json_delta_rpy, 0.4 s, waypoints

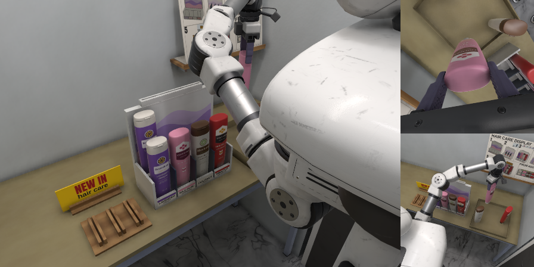R 679 -411 361, 1 -1 -100, -79 62 -1, 62. Base. Camera 118 397 701, 57 -59 -57, -72 -70 0

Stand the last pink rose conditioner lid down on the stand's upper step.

{"arm": {"position": {"x": -23.0, "y": 71.2, "z": -0.5}, "rotation": {"roll": 0.1, "pitch": 0.3, "yaw": -43.1}, "grip": 0.51}}
